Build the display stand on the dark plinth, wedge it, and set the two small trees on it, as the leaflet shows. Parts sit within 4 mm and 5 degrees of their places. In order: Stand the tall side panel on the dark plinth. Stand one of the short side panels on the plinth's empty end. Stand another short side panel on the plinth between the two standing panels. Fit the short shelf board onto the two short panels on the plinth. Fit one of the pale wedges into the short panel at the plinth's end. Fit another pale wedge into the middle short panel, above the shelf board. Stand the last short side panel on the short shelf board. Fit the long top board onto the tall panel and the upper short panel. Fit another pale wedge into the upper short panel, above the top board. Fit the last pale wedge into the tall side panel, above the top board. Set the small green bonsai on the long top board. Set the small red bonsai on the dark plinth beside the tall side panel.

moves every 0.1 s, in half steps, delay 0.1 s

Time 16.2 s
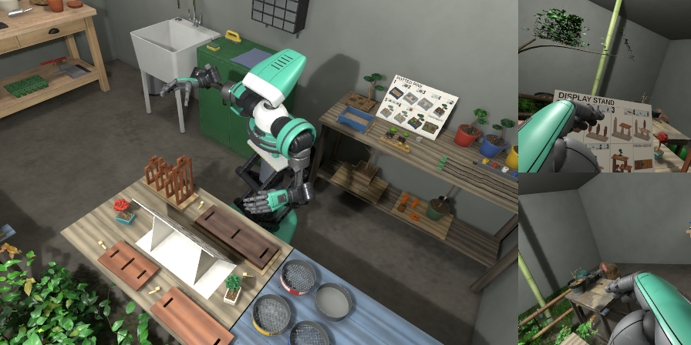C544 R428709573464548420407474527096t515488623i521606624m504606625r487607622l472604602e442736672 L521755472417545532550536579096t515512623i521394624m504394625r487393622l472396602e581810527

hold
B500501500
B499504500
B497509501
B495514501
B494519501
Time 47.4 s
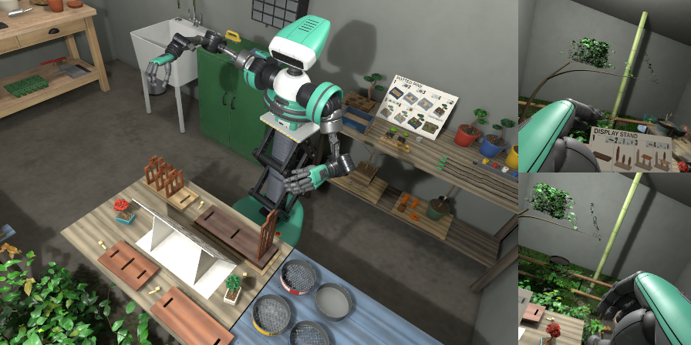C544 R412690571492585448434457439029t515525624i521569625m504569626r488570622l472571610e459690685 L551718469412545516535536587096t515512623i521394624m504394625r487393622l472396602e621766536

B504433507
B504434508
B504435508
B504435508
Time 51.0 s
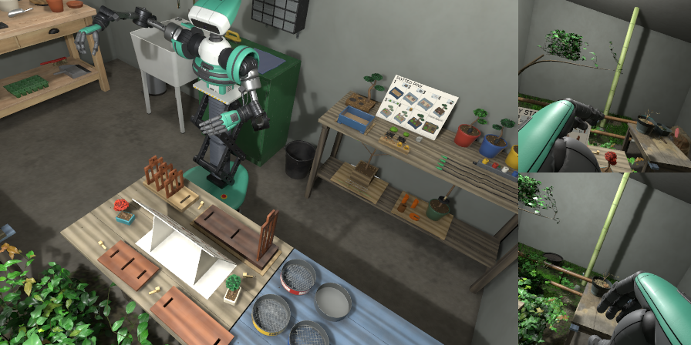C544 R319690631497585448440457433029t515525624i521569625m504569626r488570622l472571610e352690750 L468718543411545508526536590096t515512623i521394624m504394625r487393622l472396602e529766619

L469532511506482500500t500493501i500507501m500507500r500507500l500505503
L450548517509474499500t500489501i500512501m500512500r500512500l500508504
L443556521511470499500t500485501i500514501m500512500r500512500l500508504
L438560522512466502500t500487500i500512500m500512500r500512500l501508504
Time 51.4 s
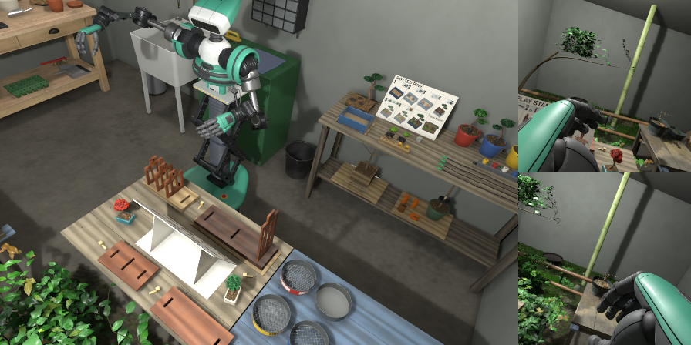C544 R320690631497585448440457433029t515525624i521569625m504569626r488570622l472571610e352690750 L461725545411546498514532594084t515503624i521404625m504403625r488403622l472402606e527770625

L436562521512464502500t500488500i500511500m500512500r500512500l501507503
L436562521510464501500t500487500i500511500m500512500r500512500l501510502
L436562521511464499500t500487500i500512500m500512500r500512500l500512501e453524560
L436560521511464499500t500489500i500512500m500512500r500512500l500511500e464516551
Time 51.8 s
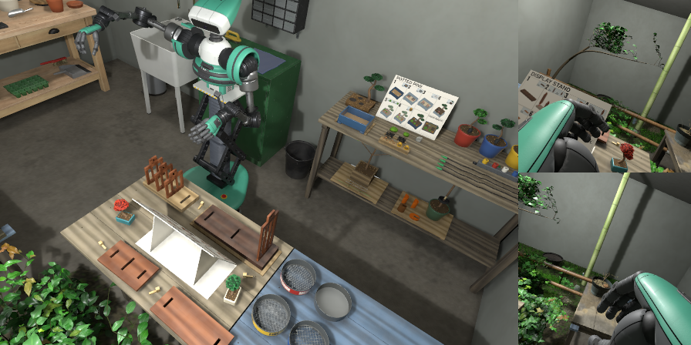C544 R320690631497585448440457433029t515525624i521569625m504569626r488570622l472571610e352690750 L449738548413545480490524597054t515487624i521419626m504418625r488418622l473413610e518777639

L436562521513464500500t500491500i500510500m500511500r500511500l499510500e464510545
L437562519513464500500t500498500m500505500r500505500l500509500e453508541
L437562519511464499500t500498500m500504500r500504500l500504500e448506537
L435562519511464499500t500501500m500501500l500503500e446502529
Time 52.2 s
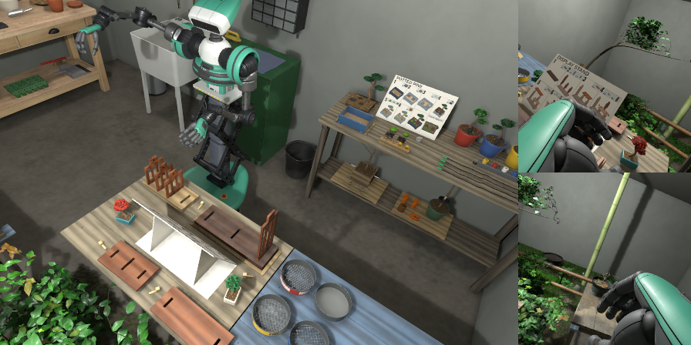C544 R320690631497585448440456433029t515525624i521569625m504569626r488570622l472571610e352690750 L436751551420548463466515593033t515478624i521430626m504429625r488429622l473427609e510780648

L435562519511464499500t500493499i500505499m500503500e448500519
L435560519513464500500t500498500i500501500m500501500e450496505
L437562519513464500500t500495499i500502499m500502499e451494490
L437560517511464499500t500501500i500498500m500499500e450490479
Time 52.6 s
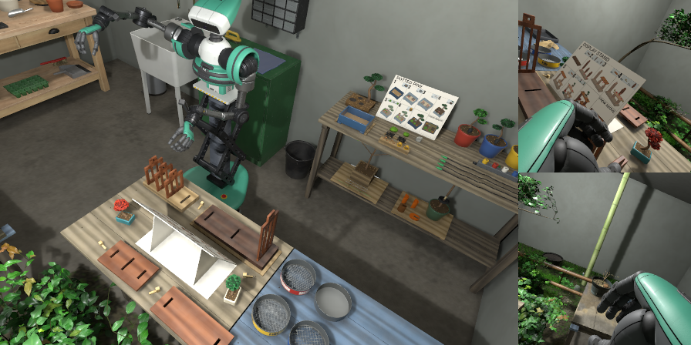C544 R319690631497585448440457433029t515525624i521569625m504569626r488570622l472571610e352690750 L422764555431551449444507582027t515475624i521433625m504431625r488431622l472428609e499780653

L437560517511464499500m500499500e449488469
L442554517511468499500e450486460
L449548513510472501500e455484458
L461538510508478501500e463484460
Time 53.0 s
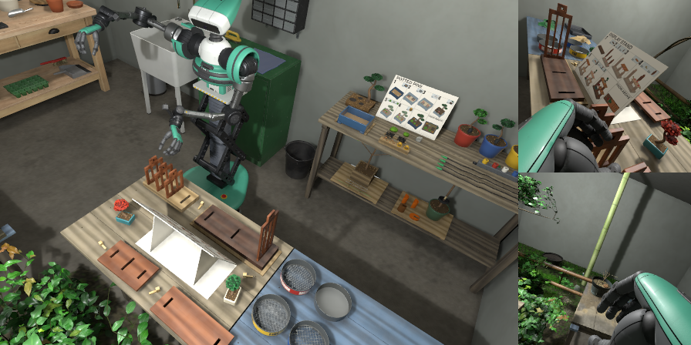C544 R319690631497585448440457433029t515525624i521569625m504569626r488570622l472571610e352690750 L410776558445556438426502567029t515475624i521432625m504431625r488431622l472428609e489778647

L470526507506484500500e471484467
L486516504504492499500e485490482
Le494496494
L500500500
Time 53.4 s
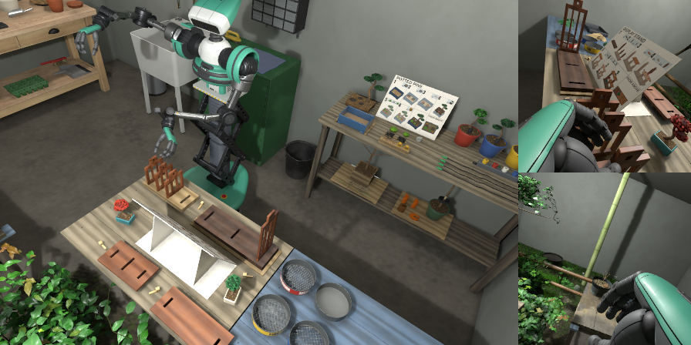C544 R319690631497585448440457433029t515525624i521569625m504569626r488570622l472571610e352690750 L405781559451558434419500559029t515475624i521432625m504431625r488431622l472428609e483775641

L500498500500500500500
hold
L501502498
L497514491e506498483
L493526483499500502500e507494466
L487530475e504490457
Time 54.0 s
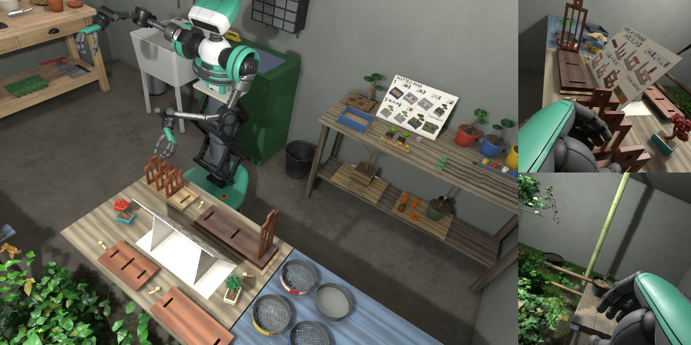C544 R319690631497585448440457433029t515525624i521569625m504569626r488570622l472571610e352690750 L405782559451558434419499559029t515475624i521432625m504431625r488431622l472428609e483775640

L483528473e497486459
L483524475e491486470
L486518479
L491510489
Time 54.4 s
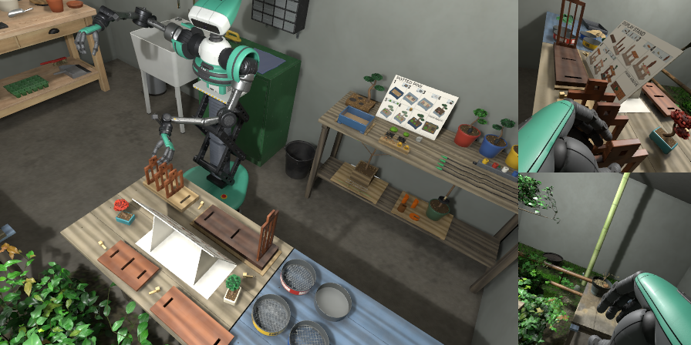C544 R320690631497585448440457433029t515525624i521569625m504569626r488570622l472571610e352690750 L402788553451557434419499559029t515475624i521432625m504431625r488431622l472428609e483772632

L497502497500500500500
hold
hold
Lt501493500i500506500m500507500
Lt501485499i501512496m499506501
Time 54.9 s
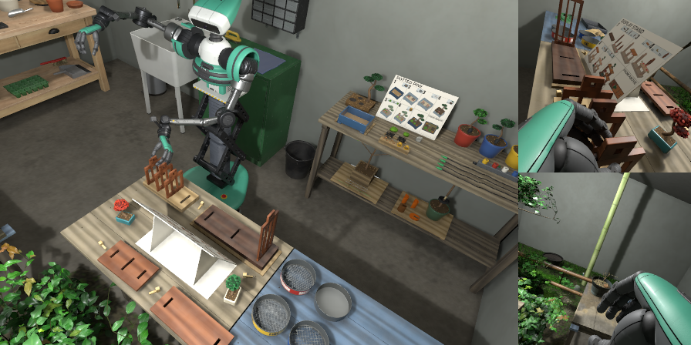C544 R320690631497585448440457433029t515525624i521569625m504569626r488570622l472571610e352690750 L401789552451557434419499559029t515475624i521432625m504431625r488431622l472428609e481771631

Lt501485499i500512496m500506501
Lt502484498i500512496m500508500
Lt502485497i499510496m500509498
Lt502482495i499511495m500509497
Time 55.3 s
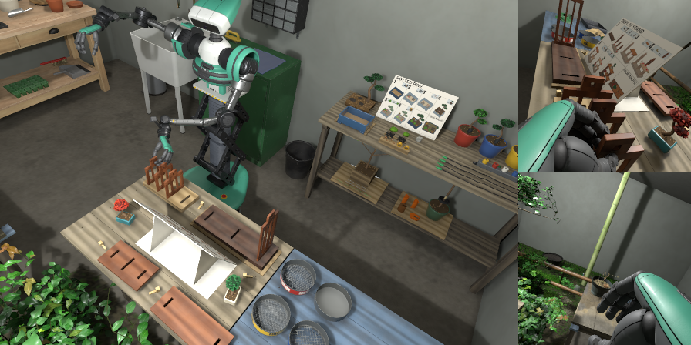C544 R319690631497585448440457433029t515525624i521569625m504569626r488570622l472571610e352690750 L401789552451557434419499559007t516463624i522442622m504439626r488431622l472428609e481771631

Lt502478492m501510496
Lt502476491m501510496
Lt501475490
hold
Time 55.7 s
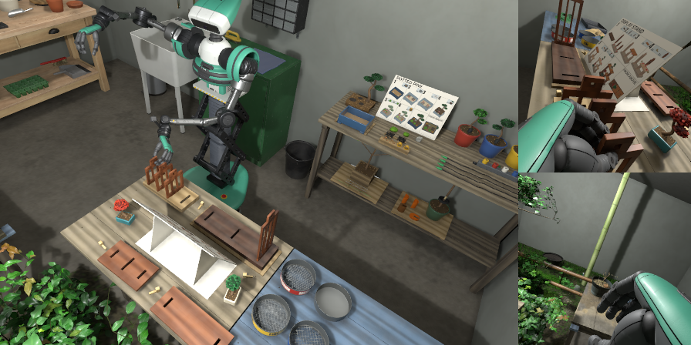C544 R320690631497585448440457433029t515525624i521569625m504569626r488570622l472571610e352690750 L401789552451557434419499559004t516461625i521441622m504442626r488431622l472428609e481771631

hold
L500476500
L502452501e504494482
L509428505e514490465
L521420513e523488455
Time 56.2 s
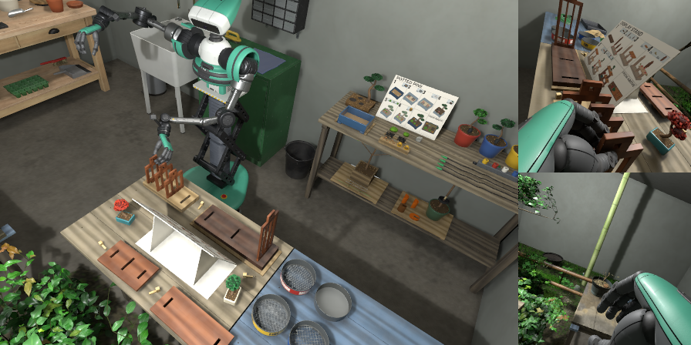C544 R319690631497585448440457433029t515525624i521569625m504569626r488570622l472571610e352690750 L401785552451557434419499559004t516460625i521441623m504441626r488431622l472428609e482771630

L531408521e524492466
L542400526e521498480
L550396527e519500487
L560400524e519498487
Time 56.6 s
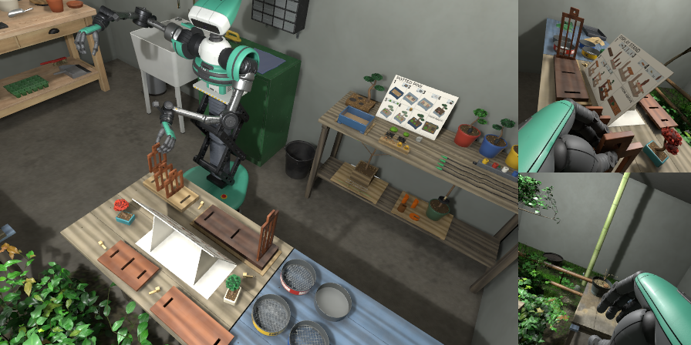C544 R320690631497585448440457433029t515525624i521569625m504569626r488570622l472571610e352690750 L407767556451557434420499559004t516460625i521441623m504441626r488431622l472428609e486769623

L570408519e526498485
L582418512e532502487
L595442498e544512502
L604468479e551522525
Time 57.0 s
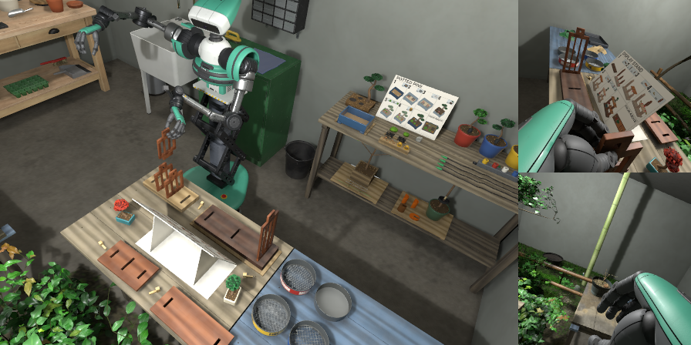C544 R319690631497585448440457433029t515525624i521569625m504569626r488570622l472571610e352690750 L420748560451557434420499560004t516460625i521441623m504441626r488431622l472428609e492769620

L604502459501498498500e566522530
L596526445
L585544433
L577550426498498499500
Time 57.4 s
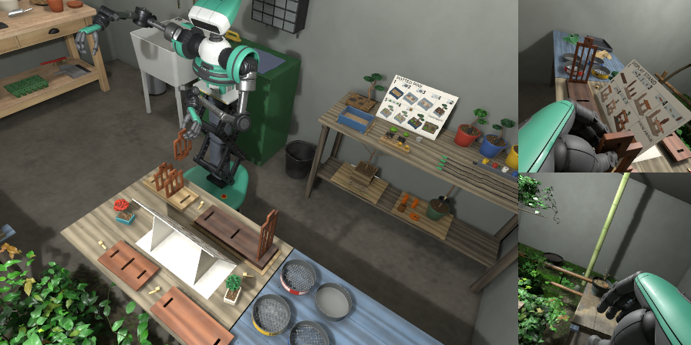C544 R320690631497585448440456433029t515525624i521569625m504569626r488570622l472571610e352690750 L441747553451558435420499559004t516460625i521441623m504441626r488431622l472428609e504773625

L569554419e565498507
L564552416e555492499
L559552412e542490493
L555550409e531488489
